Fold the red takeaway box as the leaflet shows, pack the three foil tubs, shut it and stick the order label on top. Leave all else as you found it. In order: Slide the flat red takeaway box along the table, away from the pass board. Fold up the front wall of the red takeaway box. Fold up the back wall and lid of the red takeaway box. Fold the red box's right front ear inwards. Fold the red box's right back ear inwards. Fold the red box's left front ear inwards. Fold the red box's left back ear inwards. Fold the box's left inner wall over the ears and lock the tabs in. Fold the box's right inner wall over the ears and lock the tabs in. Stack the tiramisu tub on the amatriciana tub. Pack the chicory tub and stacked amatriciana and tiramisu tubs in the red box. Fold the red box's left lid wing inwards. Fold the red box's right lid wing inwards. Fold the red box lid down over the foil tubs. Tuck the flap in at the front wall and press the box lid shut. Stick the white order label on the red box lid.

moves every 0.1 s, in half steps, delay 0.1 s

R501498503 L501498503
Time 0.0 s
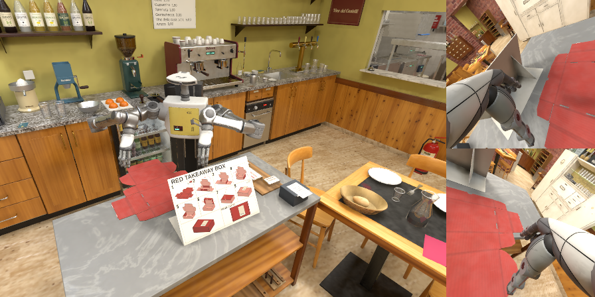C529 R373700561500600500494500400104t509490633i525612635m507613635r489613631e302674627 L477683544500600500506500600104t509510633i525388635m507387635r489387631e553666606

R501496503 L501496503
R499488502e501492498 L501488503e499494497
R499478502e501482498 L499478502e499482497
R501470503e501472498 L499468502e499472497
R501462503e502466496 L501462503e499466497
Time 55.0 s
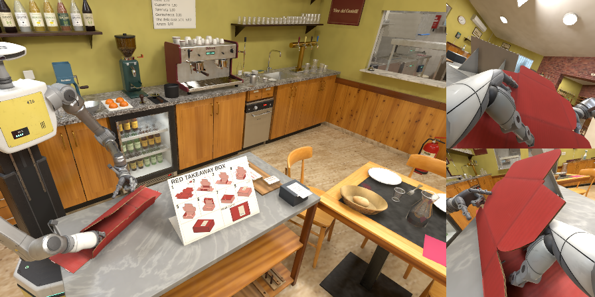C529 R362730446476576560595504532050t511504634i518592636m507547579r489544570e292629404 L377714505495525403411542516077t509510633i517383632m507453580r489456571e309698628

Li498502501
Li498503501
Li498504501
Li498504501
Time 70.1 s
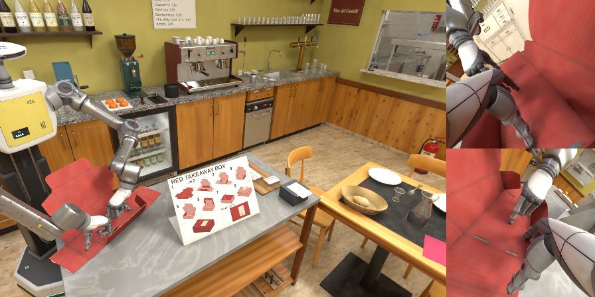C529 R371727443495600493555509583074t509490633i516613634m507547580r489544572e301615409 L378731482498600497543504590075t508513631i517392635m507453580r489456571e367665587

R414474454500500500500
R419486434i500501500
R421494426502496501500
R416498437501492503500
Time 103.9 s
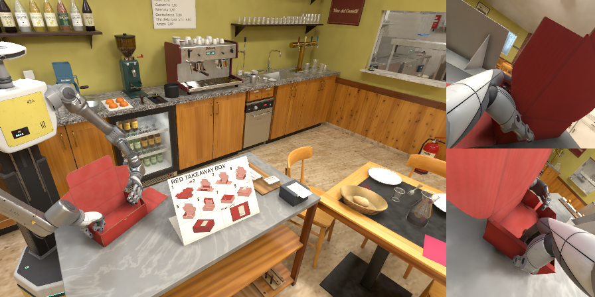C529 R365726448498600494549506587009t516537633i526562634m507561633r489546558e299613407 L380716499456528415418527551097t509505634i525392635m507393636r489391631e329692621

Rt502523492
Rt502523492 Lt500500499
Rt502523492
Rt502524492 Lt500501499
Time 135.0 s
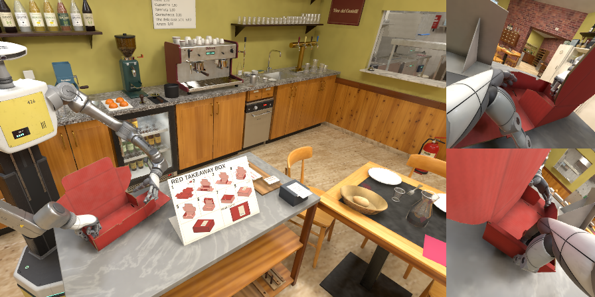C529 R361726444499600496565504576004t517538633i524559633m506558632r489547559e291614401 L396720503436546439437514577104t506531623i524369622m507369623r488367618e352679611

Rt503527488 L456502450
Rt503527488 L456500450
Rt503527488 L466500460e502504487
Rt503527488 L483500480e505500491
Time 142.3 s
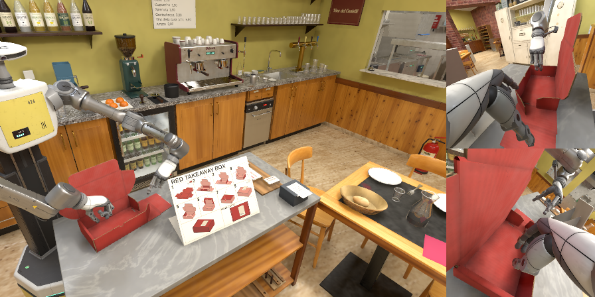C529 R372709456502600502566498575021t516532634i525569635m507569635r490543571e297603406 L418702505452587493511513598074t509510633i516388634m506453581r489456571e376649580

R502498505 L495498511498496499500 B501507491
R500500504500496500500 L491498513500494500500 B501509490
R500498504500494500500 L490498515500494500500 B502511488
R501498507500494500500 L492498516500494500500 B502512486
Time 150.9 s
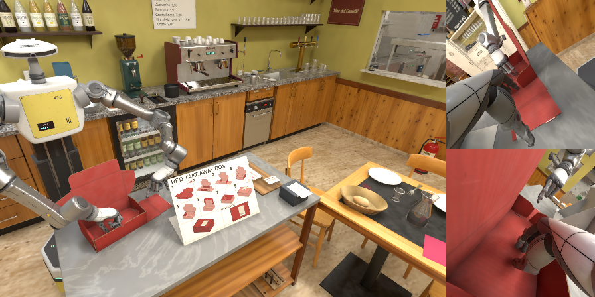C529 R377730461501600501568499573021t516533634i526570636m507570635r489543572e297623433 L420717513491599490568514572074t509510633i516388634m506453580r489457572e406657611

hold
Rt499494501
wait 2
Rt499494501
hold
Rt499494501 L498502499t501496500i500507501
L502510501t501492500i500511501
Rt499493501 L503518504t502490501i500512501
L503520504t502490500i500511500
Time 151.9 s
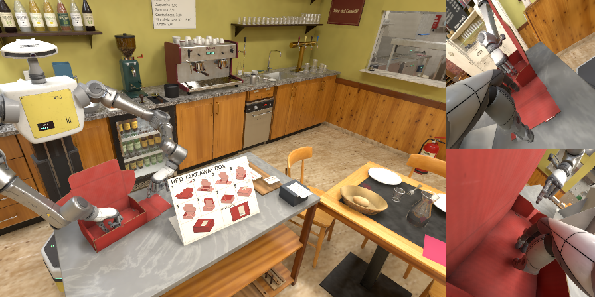C529 R377730461501600501568499573021t516532634i526569636m507570635r489543572e297623433 L421719514491599490567514573063t510504633i516397635m506453580r489457572e406658611

Rt499493502 L504520505t502490500i500510497
L505520503t502489496i500511493
L504520502t502490492i500510490
L503520504t503490490i500504495
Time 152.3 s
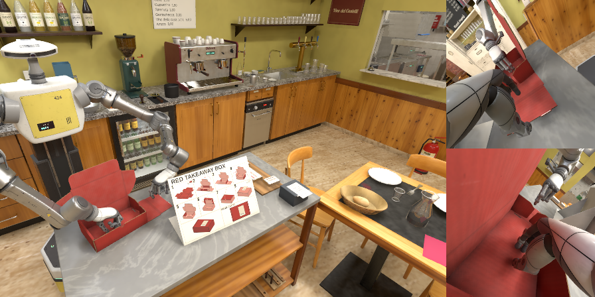C529 R377730461501600501568499573021t516532634i526569636m507570635r489543572e297623433 L422723514491599490568514572041t512490632i516412630m506453580r489457572e405660610

L503518504t501496495i500503495
L504516502t501497496
L502514501t500497502i501505499m500500499r500500499
L498510499t500502502i500501500m501500500r501500500
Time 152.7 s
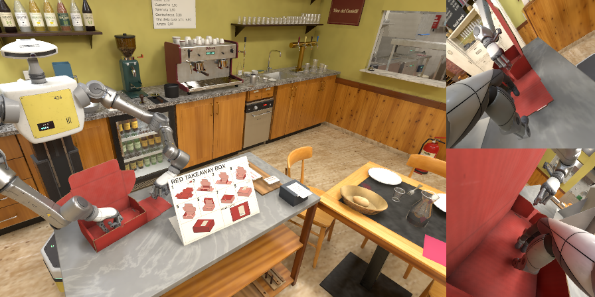C529 R377730461501600501568499573021t516532634i526569636m507570635r489543572e297623433 L423727515491599490568514572032t514483624i516417624m506453580r489457572e405661609

L499508497t500499499m501500500
Rt499492501 L499508497t500495499i500504498m500500499r500500499
L499508497t500500499i500499500m499500500r499500500
L496508498t500500498i500498500
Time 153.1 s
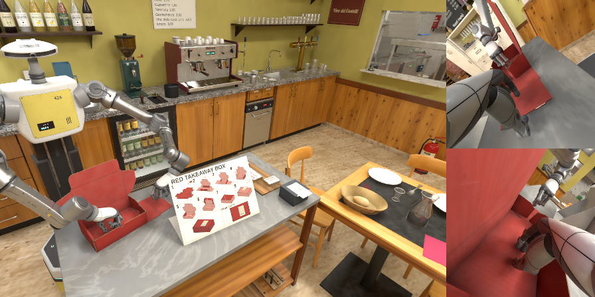C529 R377730461501600501568499573021t516532634i526569636m507570635r489543572e297623433 L423730515491599490568514572028t514480624i517420623m507453580r489457571e404662608

L496508498
L496508498
L496508498
L497512496
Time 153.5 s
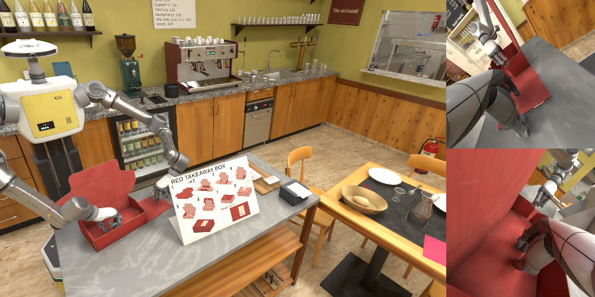C529 R377730461501600501568499573021t515532634i526569636m507570635r489543572e297623433 L423732515491599490568514572031t514481622i517417624m506453580r489457571e404663608

L496512495
L491506491
L487504486t500500501
L486504484
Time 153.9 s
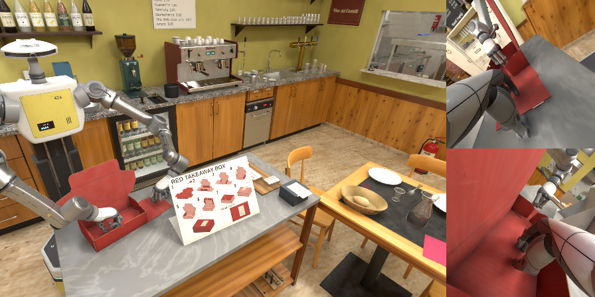C529 R377730461501600501568499573021t515532634i526569636m507570635r489543572e297623433 L422733514491599490568513573031t514482621i517417624m506453580r489457571e403664607

Rt499492502 L487504486
Lt500499502
L494500495
L495488497t501496502
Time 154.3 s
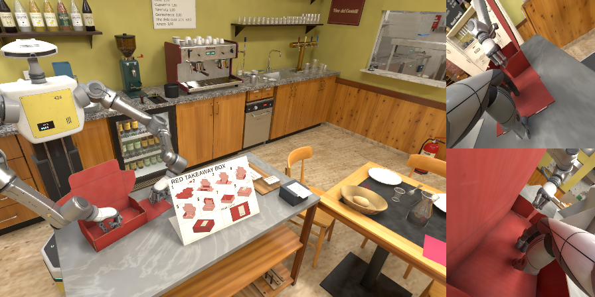C529 R377730461501600501568499573021t515532634i526569636m507570635r489543572e297623433 L420733512491599490568513573033t514484622i517417624m506453580r489457571e403665606

L496476495495500504500
L494464495491500509500t501495500
L491458491487500512500t501494499
L488458485485500512500t502492499e502496501
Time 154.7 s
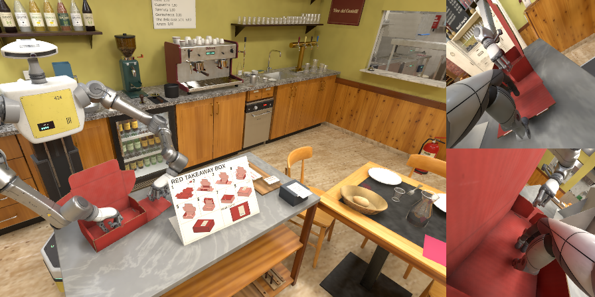C529 R377730461501600501568499573022t515531634i526569636m507570635r489543572e297623433 L420727512488598486567518572035t514486624i517417624m506453580r489457571e403664608

L481462479484502514500t502491498e502498496
Rt499493502 L477466475484502514500t502489498
L473472470487502512500t503487498
L468480466491502509500t503485498
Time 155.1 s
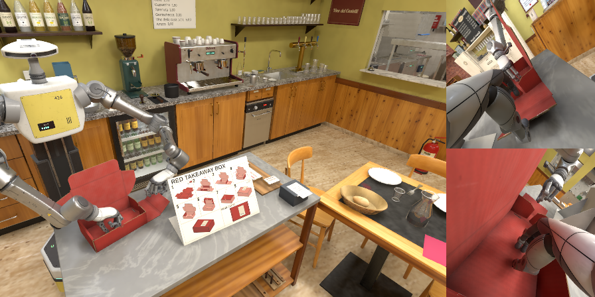C529 R377730461501600501568499573024t515530635i526569636m507570635r489543572e297623433 L417719509479595476565531570038t513489623i517417624m506453580r489457571e404663609

Rt499495501 L465490462t503483499
Rt500497500 L464506461497500505500t503484500
Rt500498500 L475520478
L515510519t501496501
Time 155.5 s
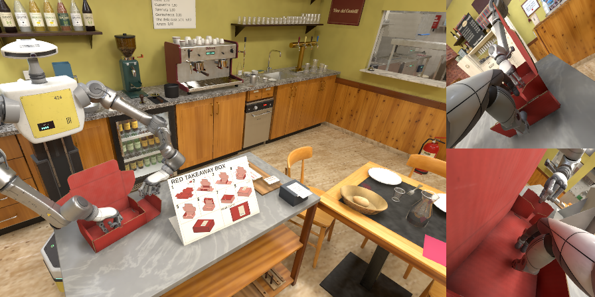C529 R377730461501600501569499573023t515530635i526569636m507570635r489543572e297623433 L410718502476594475564535568023t516474621i517417624m506453580r489457571e403664606

Rt499497501 L542504555t500499501
L549512572t500501501
L540514563t500503501
L519508532t499505500
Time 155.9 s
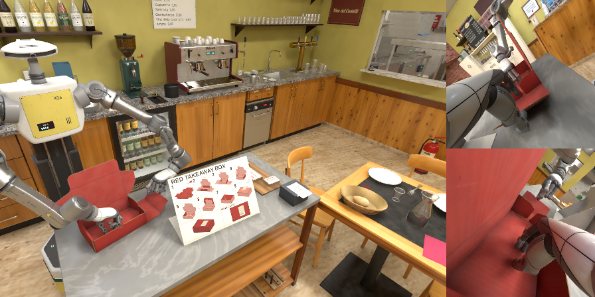C529 R377730461501600501569499573023t515530635i526569636m507570635r489543572e297623433 L419720513476593473564536568023t516474622i517417624m506453580r489457571e402665611

Rt500499500 Lt499507500
Lt499506500
hold
Rt500499501
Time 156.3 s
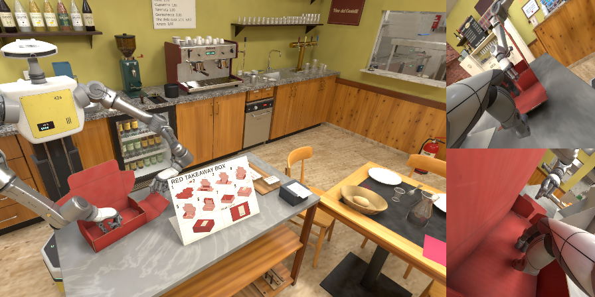C529 R377730461501600501568499573023t515530634i526569636m507570635r489543572e297623433 L420721515476593474564536568030t515480622i517417624m506453580r489457571e402664612

hold
Rt500500501
L497500496
hold
Rt500501500
hold
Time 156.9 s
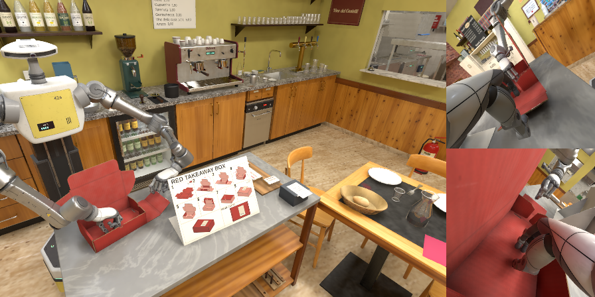C529 R377730461501600501568499573023t515530635i526569636m507570635r489543572e297623433 L420721515476593474564536568030t514481623i517417624m506453580r489457571e402664612

hold
Rt500501500 Lt500502502i500497503m500500503
Lt498508508i501489509m499497519r500501510
Rt500502500 Lt496518511i505479511m499483540r499495534
Lt495524508i506478508m500450549r499460556
Lt497520502i503485502m501439534r501431547
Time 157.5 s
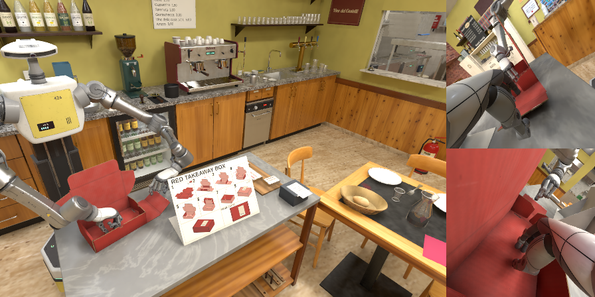C529 R377730461501600501568499573023t515531634i526569636m507570635r489543572e297623433 L420721515476593474564536568047t512490631i518404633m505450602r487459585e402664612

Li504496501r504440523
Rt500502500 Li503497500m501478501r499472502
Rt500503500 Lr499489498
L498500499t501496501i501500500m500500499r498498499
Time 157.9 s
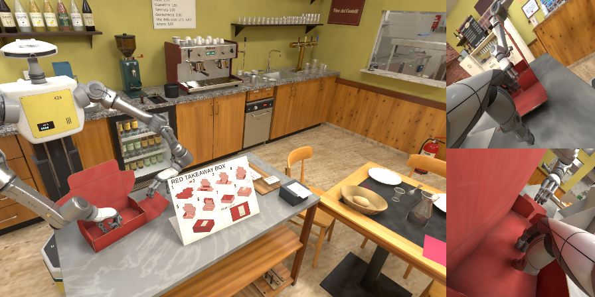C529 R377730461501600501568499573022t515531634i526569636m507570635r489543572e297623433 L420721515476593474564536568104t509510633i524389635m506389636r491392632e402664612

L488512492496500503500t501493501i500504500m500505499r499502500
L474528480493502505500t501493501i500503500
L466528469496502503500t501495500i500501499m500505500r500505500e492516476
L465516464505500496500m500505501r500504500
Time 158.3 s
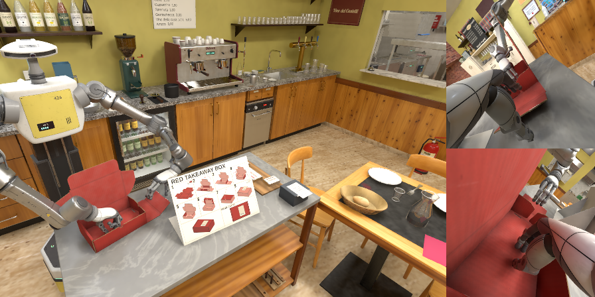C529 R377730461501600500569499573022t515531634i526569636m507570635r489543572e297623433 L418724513474592471563539567094t510503634i524395637m506392635r489393632e401667611

Rt501503500 L473508470516500486500i501496498m500504500
L480510478523500481500t500498500i501492498m500501500
L481512477525500477500t500488501i500497499m500502500
L472512468525500477500t501477501i500504501m500505500
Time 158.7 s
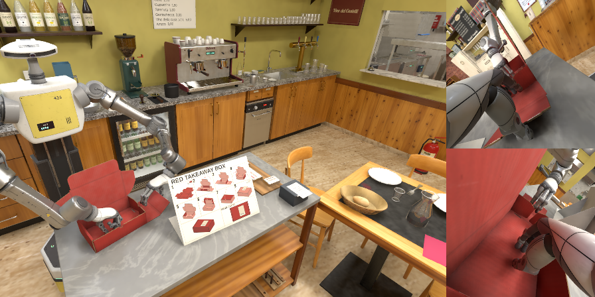C529 R376730461501600501569499573022t515531634i526569636m507570635r489543572e297623433 L412727508481596481566527570090t510502633i525396637m506396635r489396632e402666608

L464498461519500480500t501473500i499511502m500507500
Rt501504499 L461480458512500486500t499509499i500499498m500499500
L464464461t497521498m500496500
L469452468499500502500t497522498i501496498
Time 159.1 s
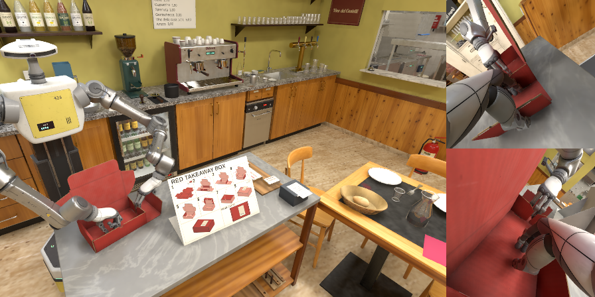C529 R376730461501600501568499573022t515531634i526569636m507570635r489543572e297623433 L407727501495600495569507572069t513486635i524401638m506402635r489397632e404663602

L478448477490500511500t498513498
L482448482479500519500t499506499i500502500
L484450483475500523500t500501500i500499500
Rt501504500 L484452483474500525500t501488502i500502500m500502500r500503500
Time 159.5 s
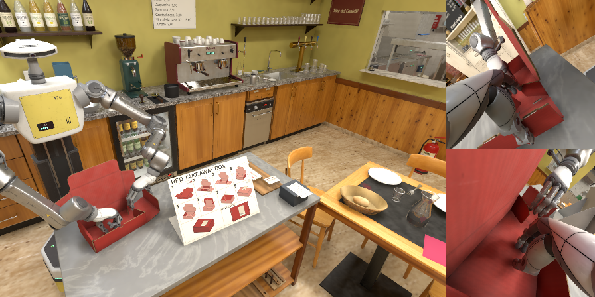C529 R376730461501600501568499573022t515531634i526569636m507570635r489543572e297623433 L401716496489599488568516572097t509510632i525397636m506397635r489397632e404663602

Ri499500500 L480456478474500525500t501479503i500506501m500504500r500505500
L474460471474500525500t501476503i500508501m500505500
L466468465475500523500t501496501i500498500m500498500r500497500
L464478461477500522500i500495499e480528478
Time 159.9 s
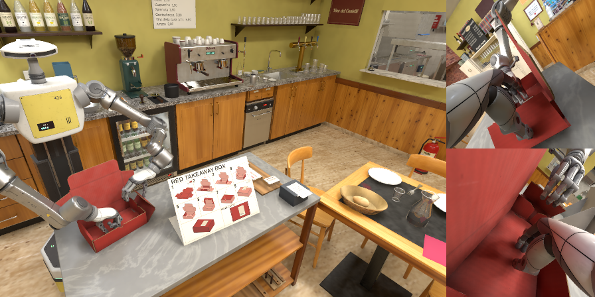C529 R376730461501600501569499573022t515531634i525569636m507570635r489543572e297623433 L396706490472591470563541566080t511497634i525402636m506401635r489401632e402666603

Ri501500500 L473488473486500515500t499508499
Rt501504500
L496504498t500503499
hold
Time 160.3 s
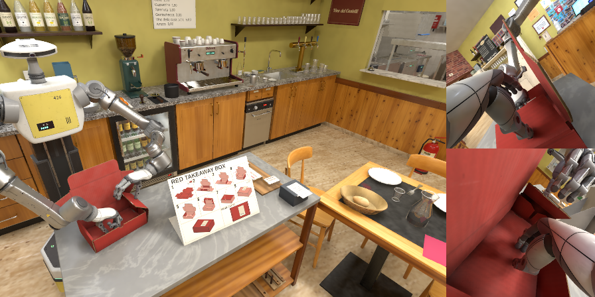C529 R376730460501600501569499573021t515532634i526569636m507570635r489543572e297623433 L391701485464584460558554561088t510501634i525398636m506397635r489397632e399670600

hold
hold
L532492521498500504500t500500499
L566478543t500499500
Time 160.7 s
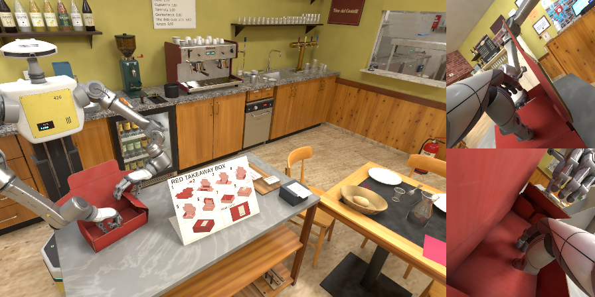C529 R376730460501600501569499573021t515532634i526569636m507570635r489543572e297623433 L391701485463584460558554561089t510503633i525397635m506397635r489397632e399670600

L583470553496500503500
L576470550496500503500
L549482532498500504500t500498501
L517494511
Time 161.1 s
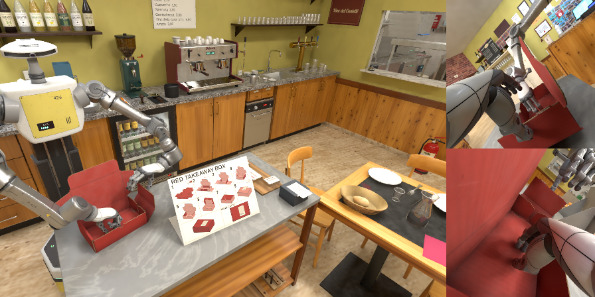C529 R376730461501600501569499573021t515532634i526569636m507570635r489543572e297623433 L406696494462582458556557560089t510502633i525397635m506397635r489397632e402666605

hold
hold
hold
hold
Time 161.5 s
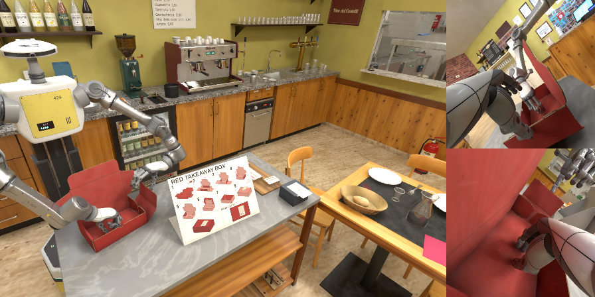C529 R376730461501600501569499573021t515532634i526569636m507570635r489543572e297623433 L408695495461582458556558560088t510501634i525397635m506397635r489397632e402665605

L500502500
hold
hold
L500500500
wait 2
Li500499500
Lt500502500i500497500m500498500r500508500
Lt499505500i500495500m500495500r499536490
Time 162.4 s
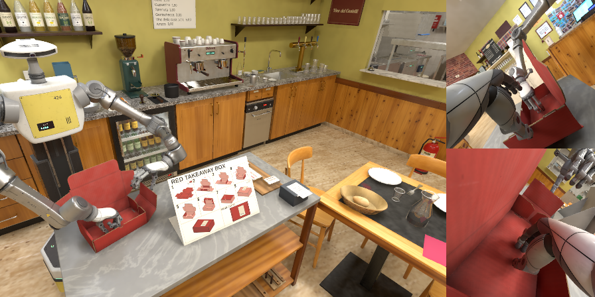C529 R376730461501600501569499573021t515532634i526569636m507570635r489543572e297623433 L408695496461582458556558560088t510501634i525397635m506397635r489397632e402665605

Lt499508499m500492500r500556466
Lt499507499i501494500m500492500r500547447
Li501495499r502521455
Lr501504475
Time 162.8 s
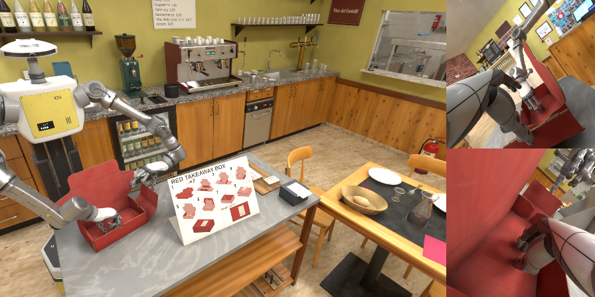C529 R376730461501600501569499573021t515532634i526569636m507570635r489543572e297623433 L408695496461582458556558560104t509510633i525389635m507388635r489456588e402665605

Li500499500
Rt501503499 Lr500500496
L507502508t501494501i500507501m500503500r500500498
L519506521t501490501i500511501m500507500
